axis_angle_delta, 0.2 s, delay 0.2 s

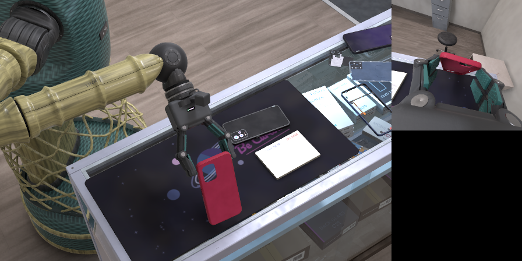R 650 -521 1097, 53 -63 -57, -76 -65 1, 79. Camera 865 -1273 2146, -19 61 -77, 97 24 -6

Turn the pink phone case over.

position: -0.5 0.6 -0.5; rotation: -0.04 0.95 0.32 0.1; gripper: 7.3
